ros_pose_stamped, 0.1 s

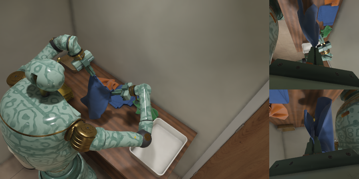R 449 -87 273, -35 81 -46, -92 -40 -1, 4. L 355 -3 453, 25 -42 -87, 93 -15 34, 3. Base. Camera -179 -615 1249, 57 34 -75, 61 -78 10
right_pose: {position: {x: 0.4492, y: -0.0874, z: 0.2735}, orientation: {x: -0.717, y: 0.467, z: 0.430, w: 0.287}}
right_gripper: {position: 0.0038}
left_pose: {position: {x: 0.3549, y: -0.0029, z: 0.4535}, orientation: {x: 0.759, y: 0.601, z: -0.033, w: 0.248}}
left_gripper: {position: 0.0028}
base: {forward: 0.0000, left: 0.0000, turn_left: 0.000}

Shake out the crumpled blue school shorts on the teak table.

right_pose: {position: {x: 0.4533, y: -0.0909, z: 0.2805}, orientation: {x: -0.735, y: 0.464, z: 0.414, w: 0.271}}
right_gripper: {position: 0.0062}
left_pose: {position: {x: 0.3498, y: -0.0085, z: 0.4520}, orientation: {x: 0.722, y: 0.644, z: -0.059, w: 0.247}}
left_gripper: {position: 0.0000}
base: {forward: -0.0001, left: 0.0000, turn_left: 0.000}
